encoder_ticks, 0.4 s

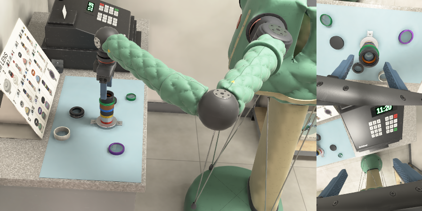R joints 125 38 -93 107 -58 99 -109, 637 -88 471, 0 0 -100, 0 -100 0, 110. L joints 104 68 -102 118 95 -89 -138, 665 383 157, 0 0 -100, 12 99 0, 71. Torso joints 727. Camera 501 1866 1214, -2 -80 -60, -100 -4 8
3474,2478,990,3269,1389,3177,812,110,3235,2827,893,3390,3129,1038,481,71,727

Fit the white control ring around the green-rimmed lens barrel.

3473,2478,990,3268,1388,3176,812,110,3234,2799,886,3274,3133,1037,762,71,728
